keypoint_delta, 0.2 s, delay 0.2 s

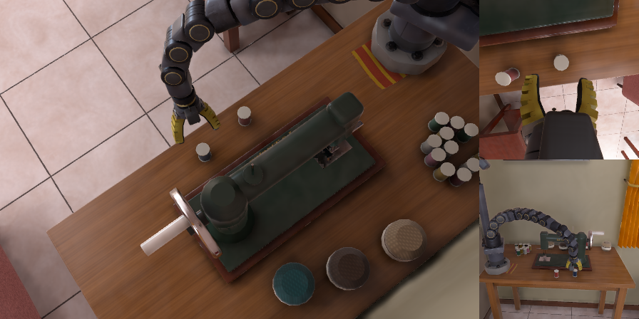R -121 873 352, 12 95 -28, -92 0 -39, 57. Camera 941, -4 95 31, 100 4 0

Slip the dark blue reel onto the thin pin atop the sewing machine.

R495500496495500498504499501
